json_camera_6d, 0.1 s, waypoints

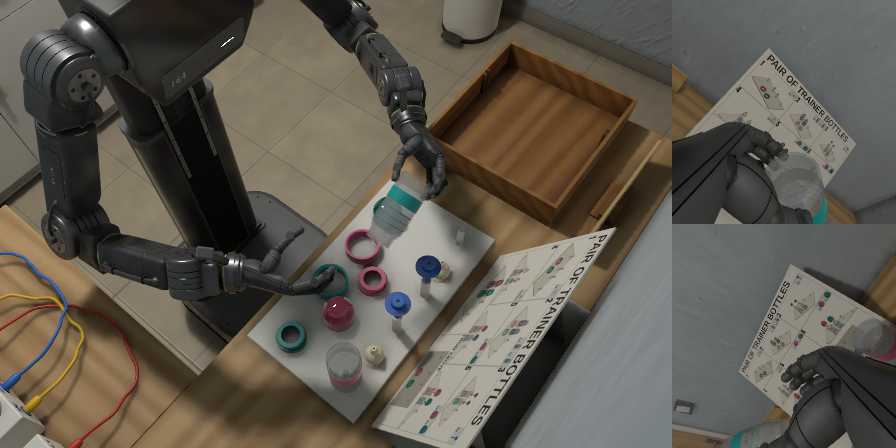R -34 44 942, 79 -61 10, 62 77 -14, 68, tips 13 -1 104, 18 79 105, 3 79 105, -10 80 102, -24 81 89. L 129 -69 1016, -43 82 -37, -90 -44 6, 51, tips 12 -10 105, 18 -75 105, 3 -72 105, -10 -67 102, -23 -69 92. Base. Camera 1074, -6 -52 -85
{"right": {"position": [-0.034, 0.044, 0.942], "rotation": [-0.007, -0.177, -0.984, 0.619, 0.772, -0.143], "gripper": 0.068, "thumb": [0.013, -0.001, 0.104], "index": [0.018, 0.079, 0.105], "middle": [0.003, 0.079, 0.105], "ring": [-0.010, 0.080, 0.102], "little": [-0.024, 0.081, 0.089]}, "left": {"position": [0.129, -0.069, 1.016], "rotation": [0.111, -0.361, -0.926, -0.898, -0.436, 0.062], "gripper": 0.051, "thumb": [0.012, -0.010, 0.105], "index": [0.018, -0.075, 0.105], "middle": [0.003, -0.072, 0.105], "ring": [-0.010, -0.067, 0.102], "little": [-0.023, -0.069, 0.092]}, "base": [0.000, 0.000, 0.000]}

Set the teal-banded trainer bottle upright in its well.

{"right": {"position": [-0.027, 0.035, 0.942], "rotation": [-0.101, -0.024, -0.995, 0.652, 0.753, -0.085], "gripper": 0.068, "thumb": [0.013, -0.001, 0.104], "index": [0.018, 0.080, 0.105], "middle": [0.003, 0.079, 0.105], "ring": [-0.010, 0.081, 0.102], "little": [-0.024, 0.082, 0.089]}, "left": {"position": [0.109, -0.070, 1.009], "rotation": [0.246, -0.479, -0.843, -0.871, -0.491, 0.024], "gripper": 0.037, "thumb": [0.014, -0.037, 0.099], "index": [0.017, -0.059, 0.105], "middle": [0.003, -0.062, 0.104], "ring": [-0.010, -0.067, 0.102], "little": [-0.023, -0.069, 0.092]}, "base": [0.000, 0.000, 0.000]}
